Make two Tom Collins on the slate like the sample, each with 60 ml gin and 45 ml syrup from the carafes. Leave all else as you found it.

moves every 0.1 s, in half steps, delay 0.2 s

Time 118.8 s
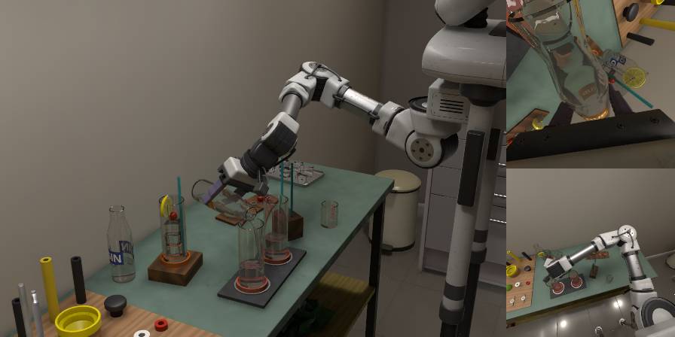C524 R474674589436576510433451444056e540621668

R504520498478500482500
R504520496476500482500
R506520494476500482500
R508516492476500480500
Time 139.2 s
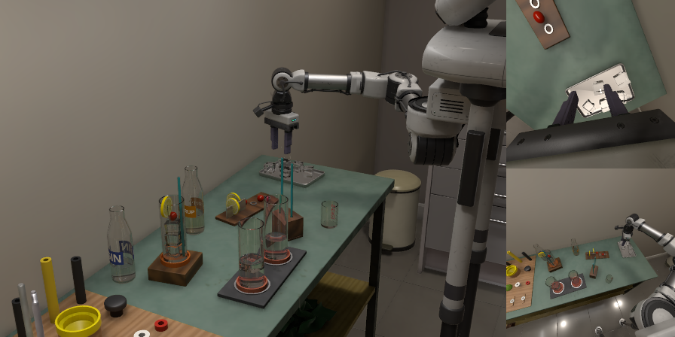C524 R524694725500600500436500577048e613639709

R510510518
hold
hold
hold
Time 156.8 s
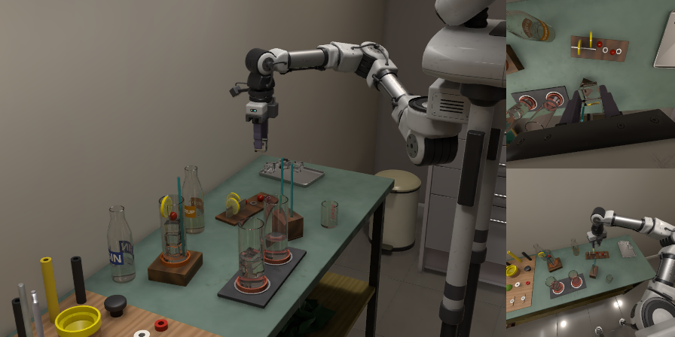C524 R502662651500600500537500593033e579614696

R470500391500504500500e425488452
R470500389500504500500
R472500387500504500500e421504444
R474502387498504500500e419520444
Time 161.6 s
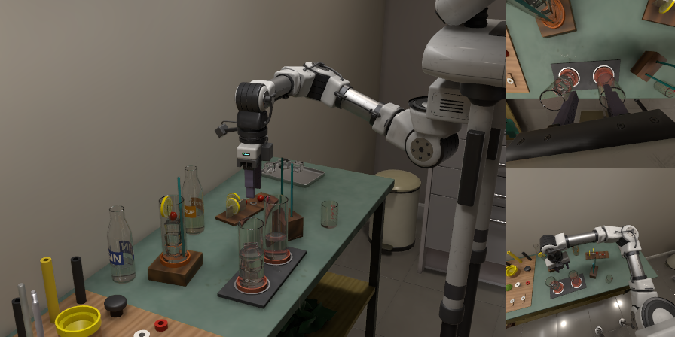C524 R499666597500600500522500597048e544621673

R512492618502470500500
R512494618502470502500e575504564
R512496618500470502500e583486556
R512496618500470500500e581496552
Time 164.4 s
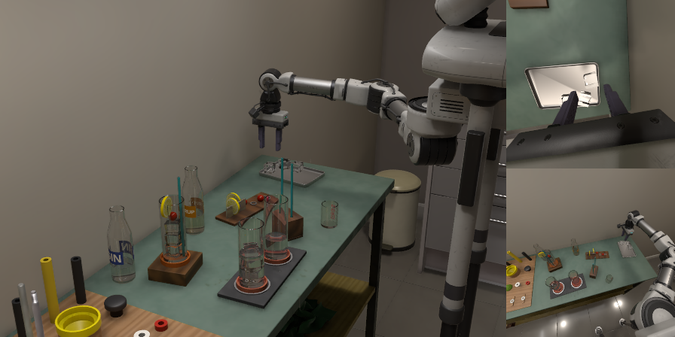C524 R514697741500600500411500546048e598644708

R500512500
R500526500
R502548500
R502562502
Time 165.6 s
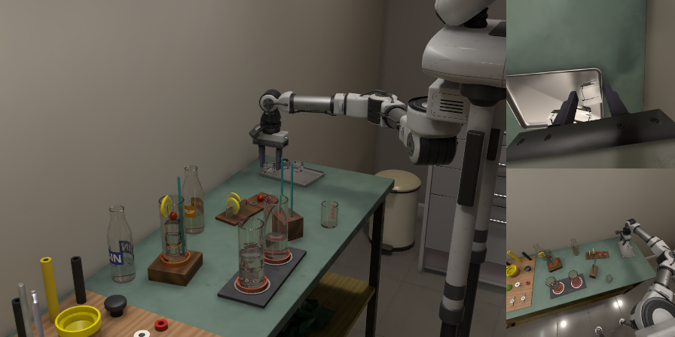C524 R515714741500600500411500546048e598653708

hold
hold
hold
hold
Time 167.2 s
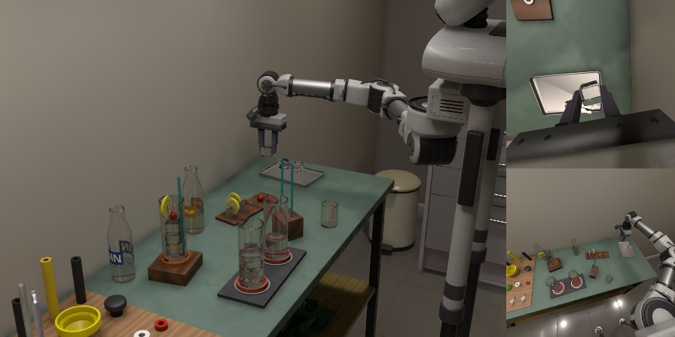C524 R511693731500600500411500546033e598642708

R472422421e478466492
R472422421e470470491
R474422421e474446485
R474426419e474432481
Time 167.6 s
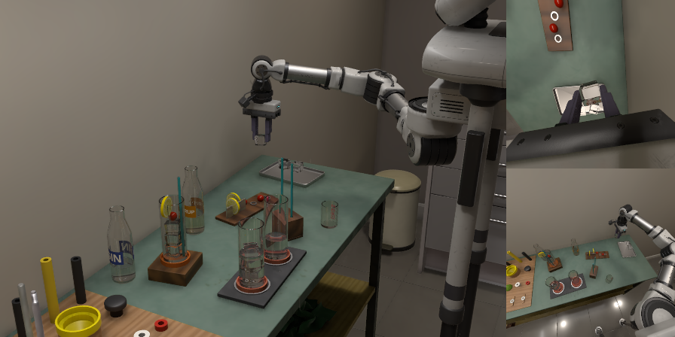C524 R505677716500600500411500546033e593635706

R474434413e472442479
R474450403
R478470398
R482486392
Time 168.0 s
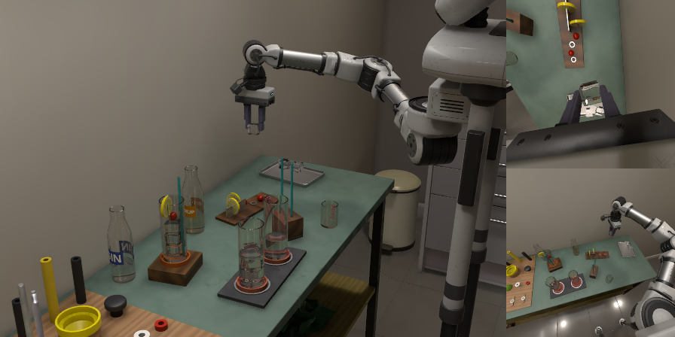C524 R500665701500600501411500546033e589625703

R488496390
R496500388
R504500386498500498500
R510500386
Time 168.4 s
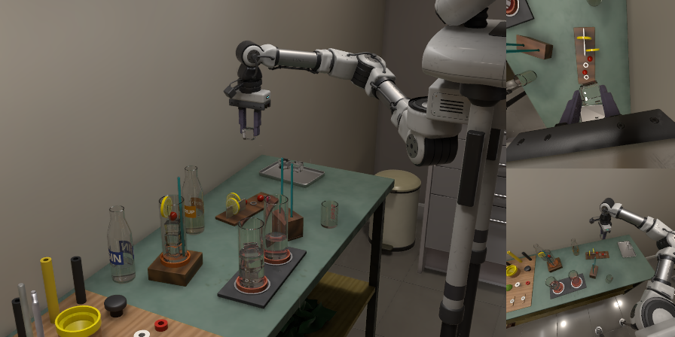C524 R497662675500600501411499546033e582620700

R514500388
R518502388500502500500
R522506390e466500485
R526508391e462506485
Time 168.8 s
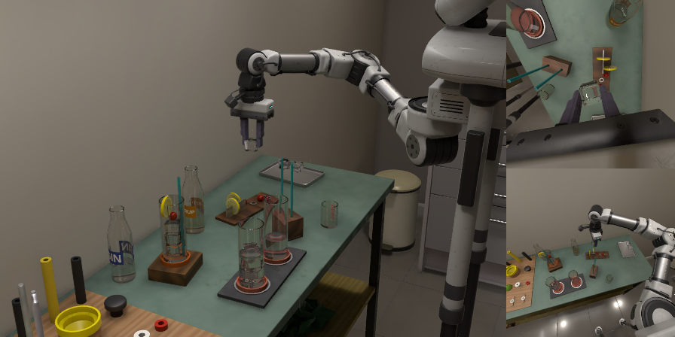C524 R500662652500600501412500547033e577618696

R526510391
R528510391
R528510391
R528510391
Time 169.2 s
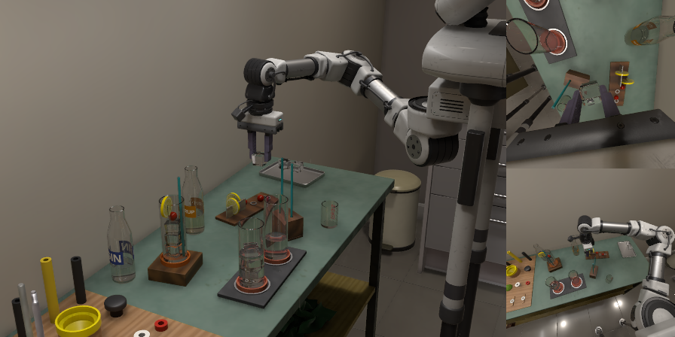C524 R505664630500600501412499547033e568617692

R526510393498500498500
R526508399e445500457
R524508408e447504457
R517506430e461502465
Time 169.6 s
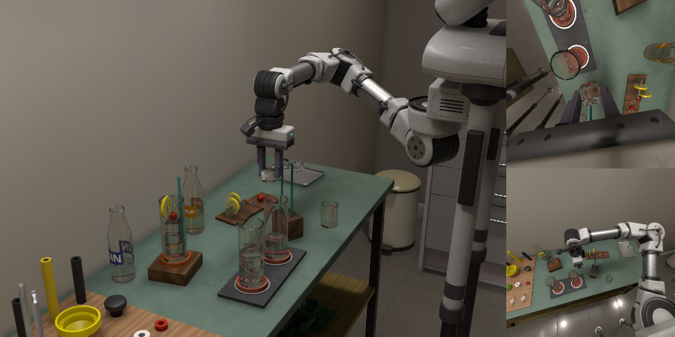C524 R510666608500600500412500547033e558614684

R511504454e475496475
R506502478
hold
hold
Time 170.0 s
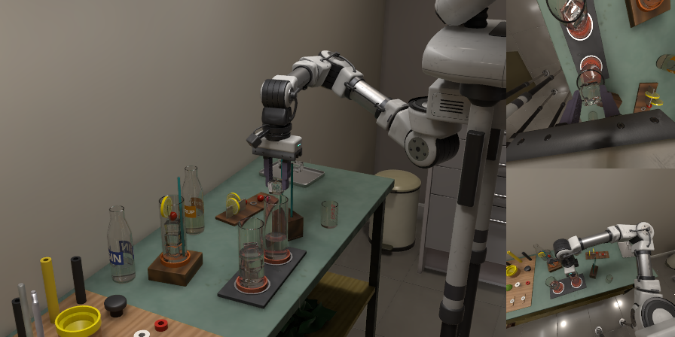C524 R513667597500600500412500547033e552614678

hold
R496506500
R494514500
R494522498
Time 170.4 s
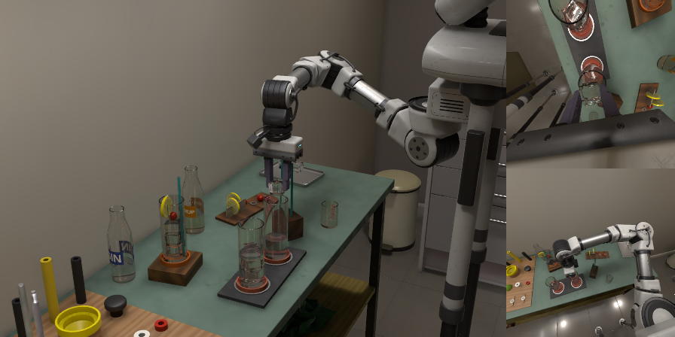C524 R513667597500600500412500547033e552614678

R494526498
R498526498
R500520500500500500510
R500512500500502500509
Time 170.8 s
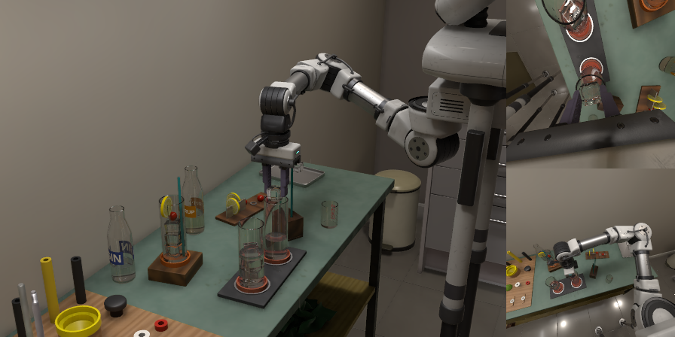C524 R512672597500600500412500547033e550617678

hold
R500500500500500500500
hold
hold
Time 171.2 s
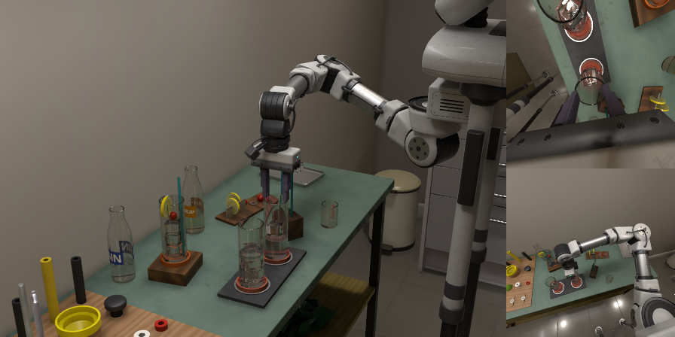C524 R512674597500600500412500548042e550617678

hold
hold
hold
hold
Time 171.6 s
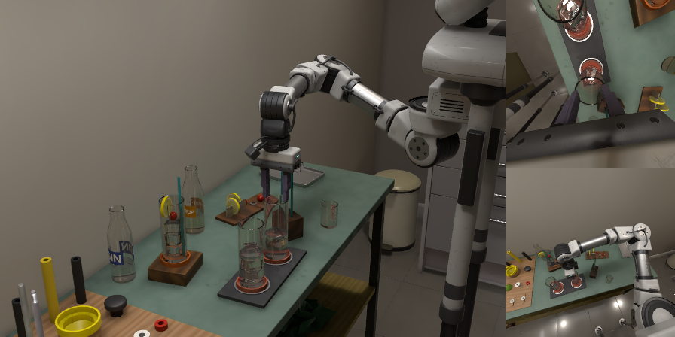C524 R512674597500600500412500548042e550617678

hold
hold
hold
hold
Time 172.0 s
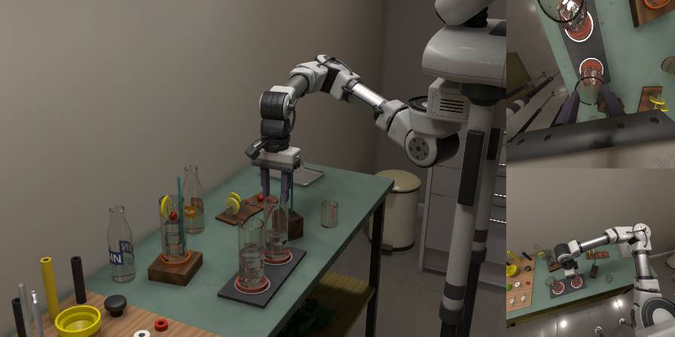C524 R512674597500600500412500548042e550617678

hold
hold
hold
hold
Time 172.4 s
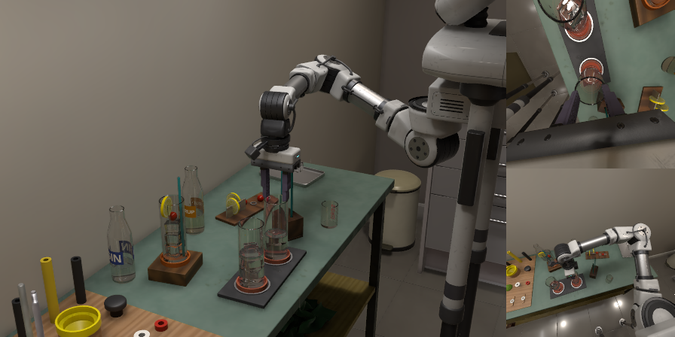C524 R512674597500600500412500548042e550617678

hold
hold
hold
hold
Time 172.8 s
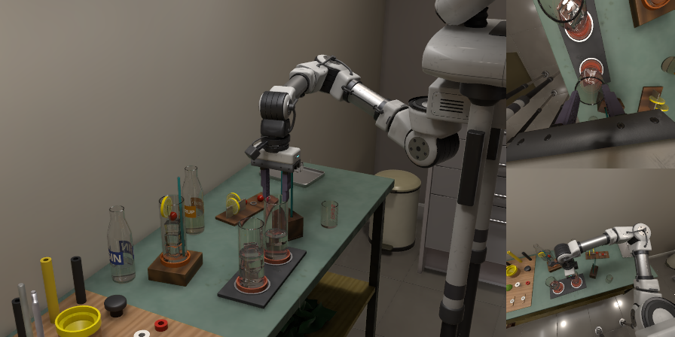C524 R512674597500600500412500548042e550617678

hold
hold
hold
hold
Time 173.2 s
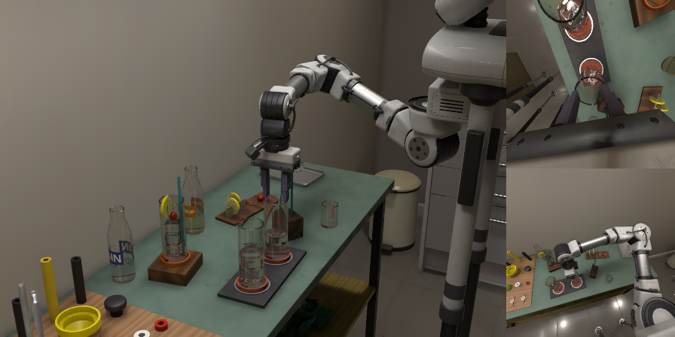C524 R512674597500600500412500548042e550617678

hold
R500498500
R500488502
R498476510500504500506
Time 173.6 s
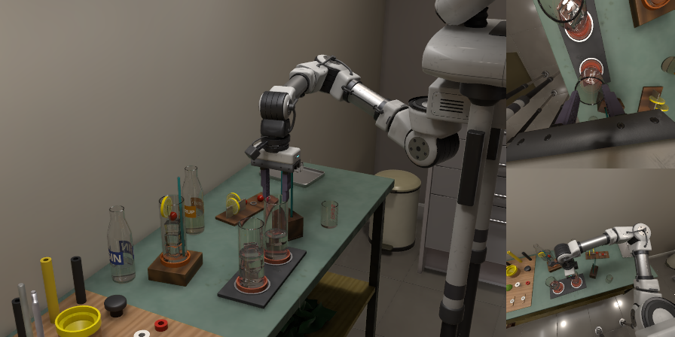C524 R512674597500600500412500548042e550617678

R493474538500512500500
R489480570500522500500
R484490598500530500500
R482496612500534500500
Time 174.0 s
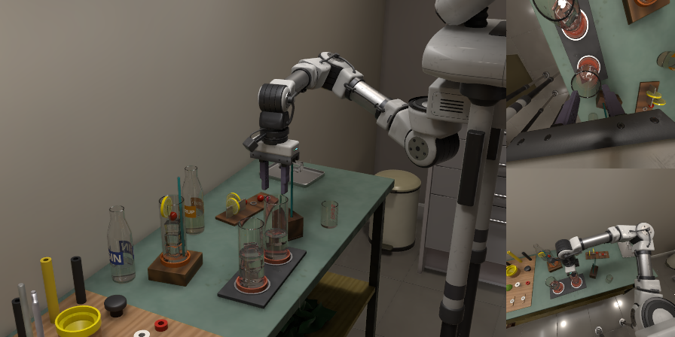C524 R511669604500600500416500554048e555615682

R482500618500536500500
R482500618502536500500
R486500618502538500500
R490500618500538500500
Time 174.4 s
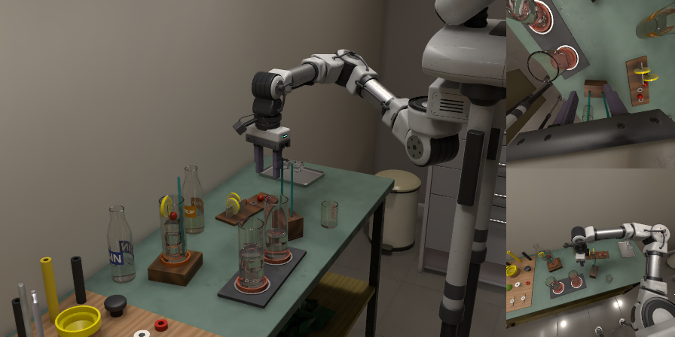C524 R507669627500600500432500574048e569617692

R498500618500538500500
R510500618502538500500
R524500615502538500500
R534500613500538500500
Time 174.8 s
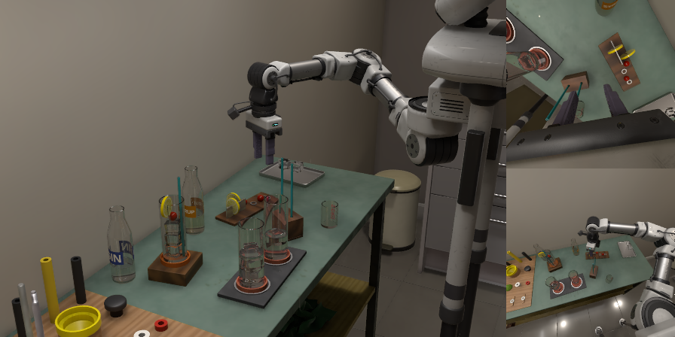C524 R507669652500600500455500589048e583618699

R546500609500538500500
R554502605500538500500
R558506601500538500500
R558510601500538500500
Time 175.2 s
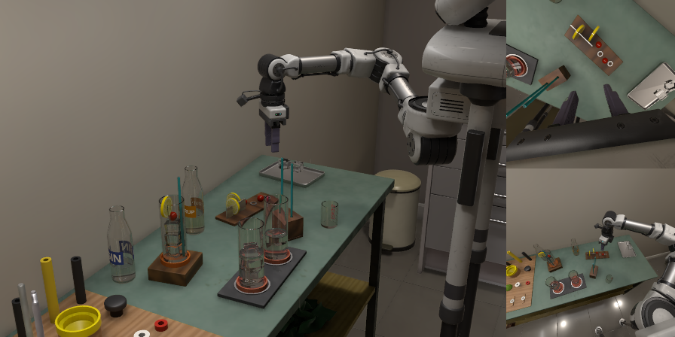C524 R516669674500600500480500598048e601618703

R554518603502538498500
R548524605502538498500
R540534605500538500500
R534542607500538500500e540530505
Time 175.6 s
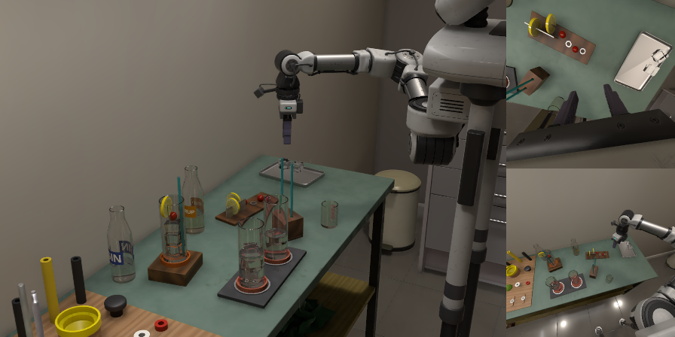C524 R527672695500600500507500600048e616620705

R526550605500538500500
R522554602502538500500
R518556602502536500500
R516556602500536500500
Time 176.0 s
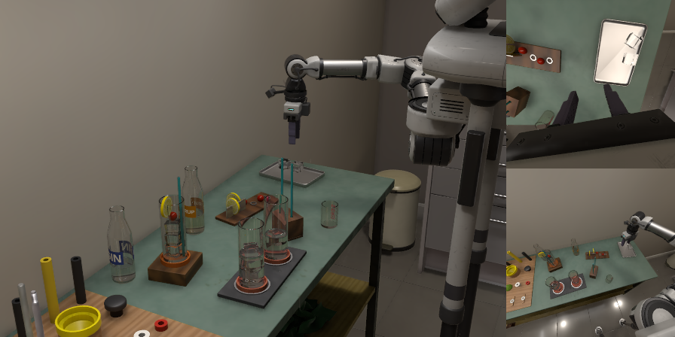C524 R533682716500600499534501594048e622627706

R516556596500534500500
R514552586502532500500
R511538566502524500500
R505524544500516500500
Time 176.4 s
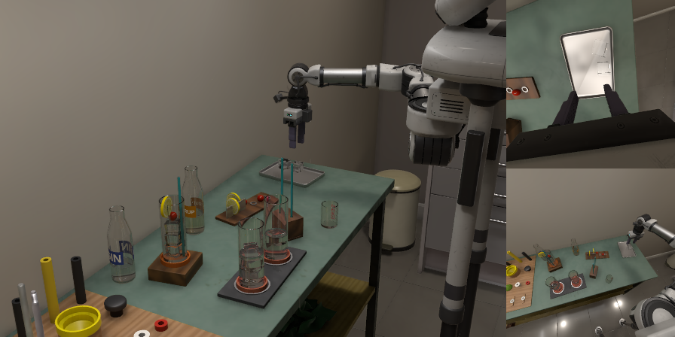C524 R537693736500600500556500583048e622633707

R502512522
R500504506502502500500
hold
hold
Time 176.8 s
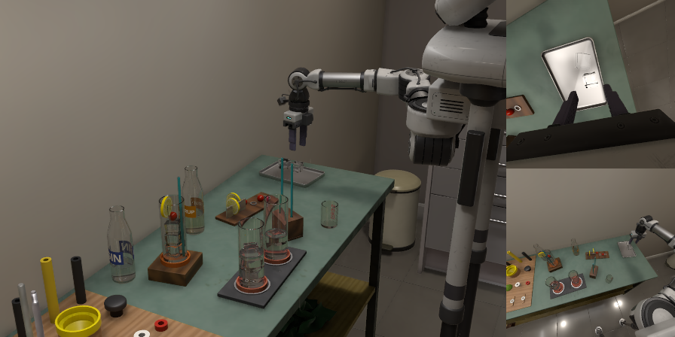C524 R538697742500600500562500579048e620635708

hold
hold
hold
hold
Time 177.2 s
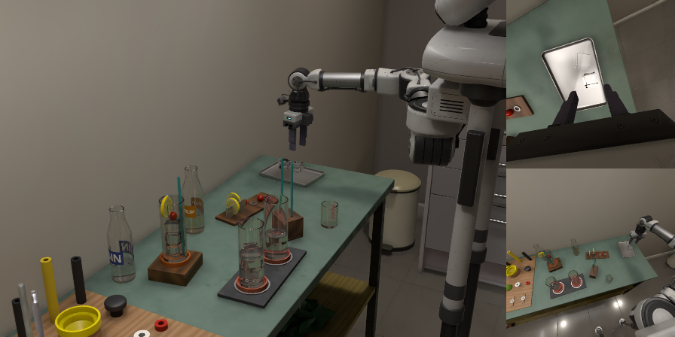C524 R538696742500600500562500579048e621634707

hold
R500514500
R500528500
R500550500500502500500
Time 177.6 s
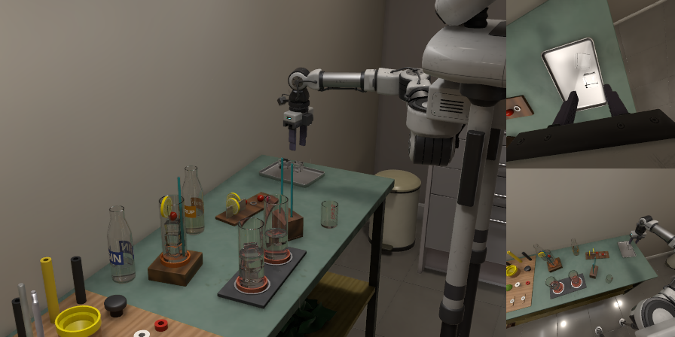C524 R538697742500600500562500579048e621635708

R500562500
R498560500
R500548500
R500534500
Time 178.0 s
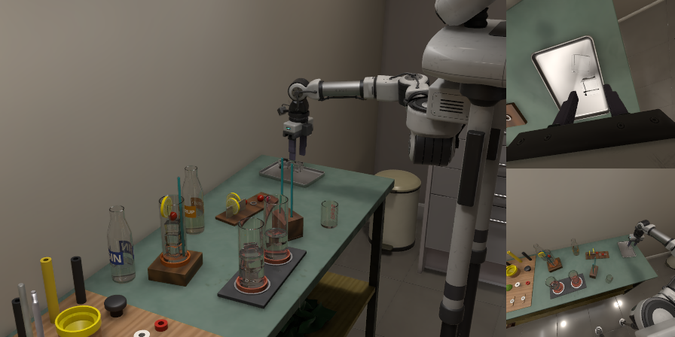C524 R537708742500600500562500578048e620640708

R500526500
R500514500
hold
hold
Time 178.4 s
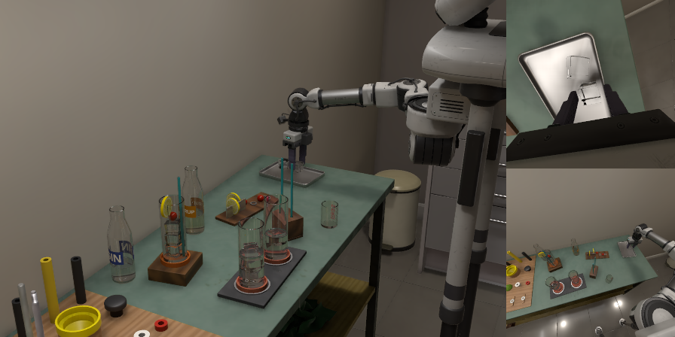C524 R537714742500600500562500578048e620643708

R500500500500500500477
hold
hold
hold
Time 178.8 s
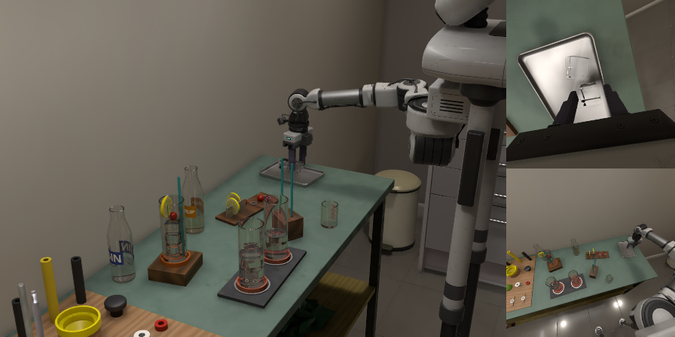C524 R538714742500600500562500578047e620643708

hold
hold
hold
R500500500500500500490
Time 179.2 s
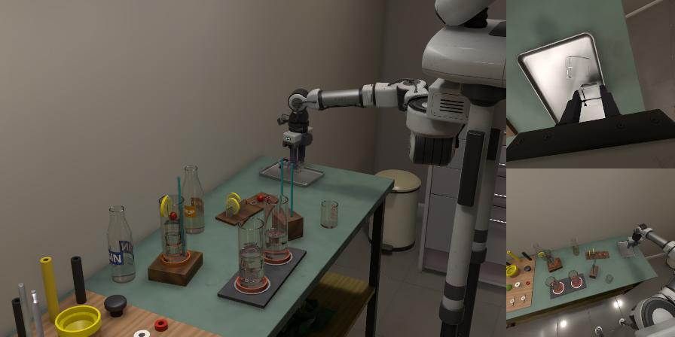C524 R538714742500600500562500578033e620643708

hold
hold
hold
hold
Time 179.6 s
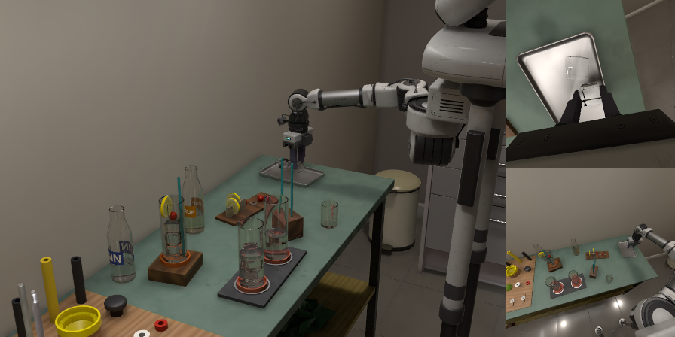C524 R538714742500600500562500578033e620643708

hold
hold
hold
hold
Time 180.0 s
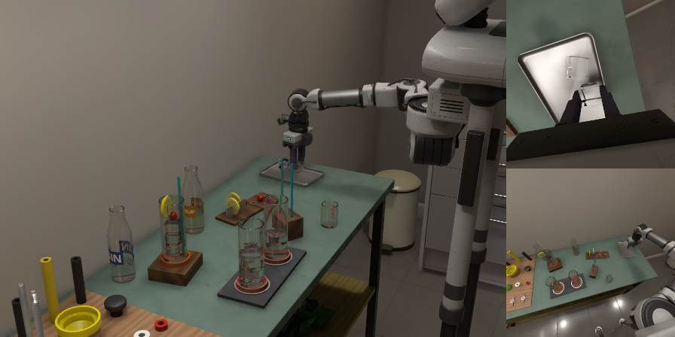C524 R538714742500600500562500578033e620643708

hold
hold
R500486500
R500468500
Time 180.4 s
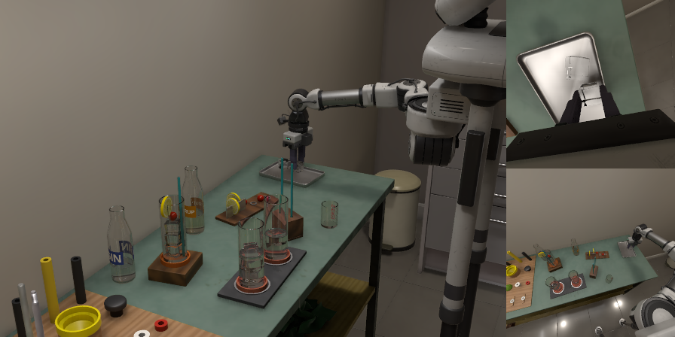C524 R538714742500600500562500578033e620643708

R498446498
R496434490
R485426470
R471424445498498500500
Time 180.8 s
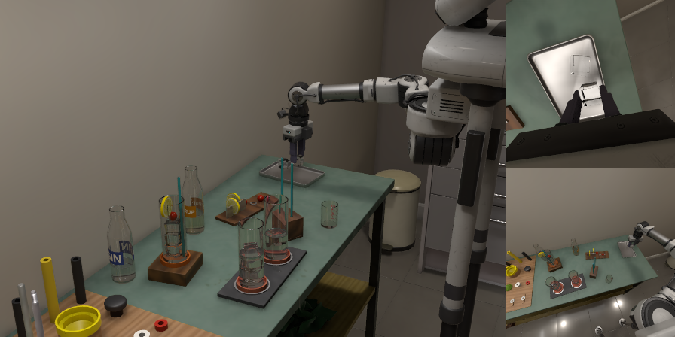C524 R537705741500600500562500578033e621638708

R461424429498496500500
R458426425500496498500
R458424423500496498500
R458424423498496500500
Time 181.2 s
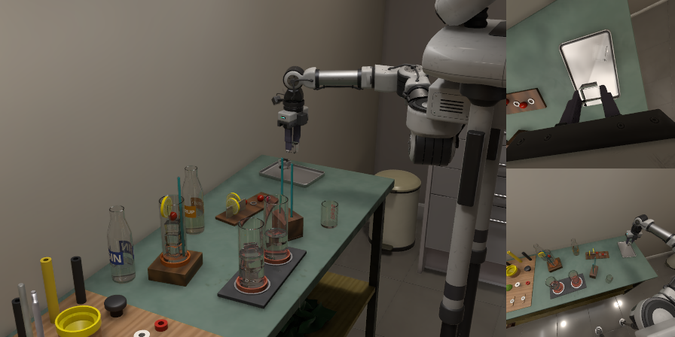C524 R530689729500600500561500579033e617629707

R458424423498496500500e468464491
R460426423500496500500e464468491
R458432417500496500500e462466489
R460442411498496500500
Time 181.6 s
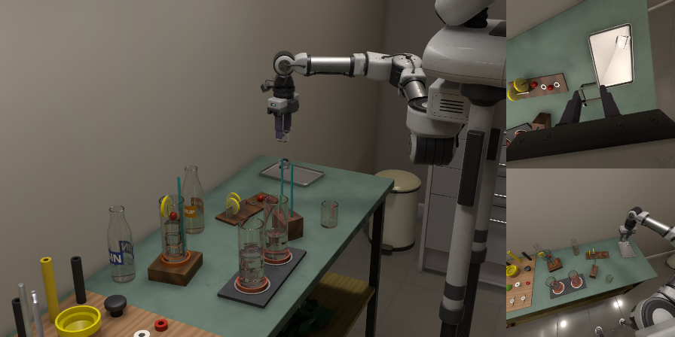C524 R521674713500600500559500581033e611621705

R462454403498496500500
R462464397500496500500
R464478393500496500500
R466488389
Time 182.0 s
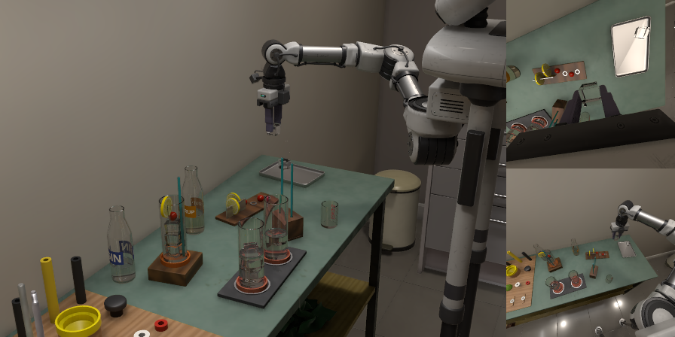C524 R513663694500600500557500582033e602615702

R472498389498496500500e446504491
R474500387e440518495
R478500388500496500500e436512489
R480500386
